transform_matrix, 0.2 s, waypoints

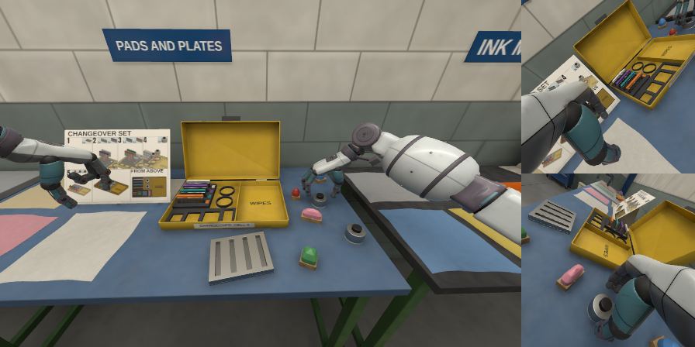R 823 -236 907, 1 0 -100, 21 98 0, 73, tips 21 11 153, 30 105 155, 6 106 155. L 652 470 1026, 1 0 -100, -94 35 -1, 39, tips 21 -17 153, 21 -99 155, 8 -54 93. Base. Camera 257 0 1302, 88 0 -48, 0 -100 0
right matrix: -0.978 0.209 0.007 0.823 0.209 0.978 0.000 -0.236 -0.007 0.001 -1.000 0.907; gripper: 0.073; thumb: 0.021 0.011 0.153; index: 0.030 0.105 0.155; middle: 0.006 0.106 0.155
left matrix: -0.348 -0.937 0.012 0.652 -0.937 0.348 0.001 0.470 -0.005 -0.011 -1.000 1.026; gripper: 0.039; thumb: 0.021 -0.017 0.153; index: 0.021 -0.099 0.155; middle: 0.008 -0.054 0.093
base: 0.000 0.000 0.000

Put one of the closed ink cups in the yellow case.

right matrix: -0.978 0.209 0.007 0.822 0.209 0.978 0.000 -0.235 -0.007 0.001 -1.000 0.895; gripper: 0.070; thumb: 0.021 0.014 0.153; index: 0.030 0.103 0.155; middle: 0.006 0.105 0.154
left gripper: 0.040; middle: 0.008 -0.055 0.092
